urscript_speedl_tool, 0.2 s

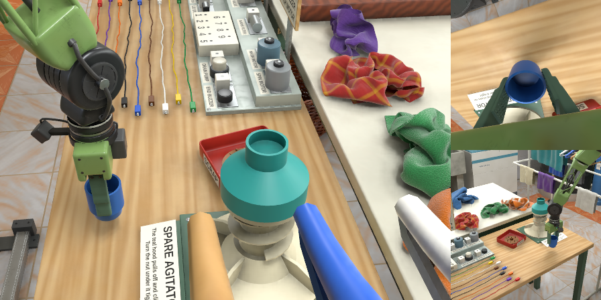R -191 589 592, 0 100 0, -12 0 99, 57. Camera 665, 1 64 77, 100 -1 0

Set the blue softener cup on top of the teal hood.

speedl(in_tool([-0.136, -0.058, -0.195, 0.00, 0.00, 0.00]), a=5)
rq_move(123)
